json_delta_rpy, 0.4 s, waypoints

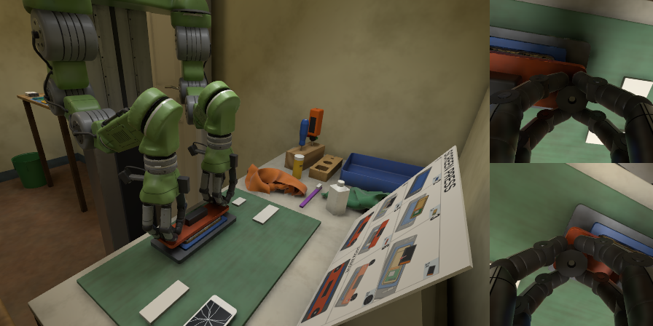R 470 -210 66, 0 0 -100, -51 86 0, 5, tips 19 -11 146, 18 11 146, -18 11 146, -18 -10 146. L 458 -41 67, 0 0 -100, -21 98 0, 3, tips 20 8 145, 18 -10 146, -18 -7 145, -18 8 145. Base. Camera 875 -461 430, -57 71 -40, 77 64 4

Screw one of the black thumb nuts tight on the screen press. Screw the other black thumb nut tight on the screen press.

{"right": {"position": {"x": -0.1, "y": 0.1, "z": -0.4}, "rotation": {"roll": 0.0, "pitch": 0.0, "yaw": -52.1}, "grip": 0.00, "thumb": {"thumb_x": -1.0, "thumb_y": 4.1, "thumb_z": -2.0}, "index": {"index_x": 1.0, "index_y": -5.0, "index_z": -2.0}, "middle": {"middle_x": 1.0, "middle_y": -3.7, "middle_z": -1.5}, "ring": {"ring_x": 1.0, "ring_y": 4.5, "ring_z": -1.8}}, "left": {"position": {"x": -1.4, "y": 1.2, "z": -2.6}, "rotation": {"roll": -0.1, "pitch": 0.3, "yaw": -48.8}, "grip": 0.03, "thumb": {"thumb_x": -0.9, "thumb_y": 1.4, "thumb_z": 1.0}, "index": {"index_x": 0.0, "index_y": 1.6, "index_z": 0.1}, "middle": {"middle_x": 0.0, "middle_y": -3.2, "middle_z": 1.2}, "ring": {"ring_x": 0.0, "ring_y": 2.1, "ring_z": 1.0}}, "base": {"forward": 0.0, "left": 0.1, "turn_left": 0.0}}
